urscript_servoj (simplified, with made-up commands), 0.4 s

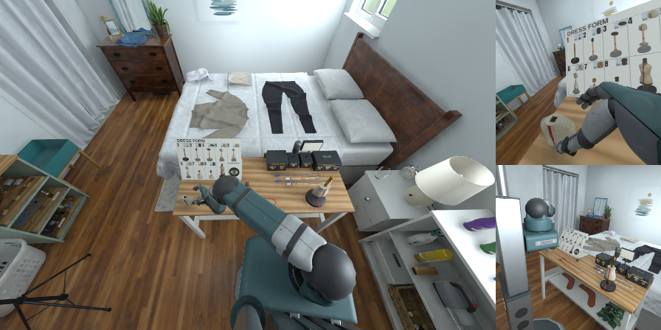R joints -56 90 78 -51 68, 403 565 80, -12 81 -57, 99 14 0, 79, tips 15 0 124, 21 94 125, 4 94 125. Torso joints 817. Base. Head 7 55. Camera 12 181 1019, 58 7 -81, 12 -99 0
servoj([-0.9692, 1.5664, 1.3604, -0.8831, 1.1785])
rq_move(45)
set_thumb([0.015, 0.000, 0.124])
set_index([0.021, 0.094, 0.125])
set_middle([0.004, 0.094, 0.125])
set_torso([0.817])
set_base([0.000, 0.000, 0.0000])
set_head([0.1217, 0.9520])

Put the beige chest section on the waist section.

servoj([-1.0152, 1.7105, 1.0863, -0.7515, 1.1788])
rq_move(47)
set_index([0.021, 0.093, 0.125])
set_middle([0.004, 0.093, 0.125])
set_base([0.000, 0.000, -0.0003])
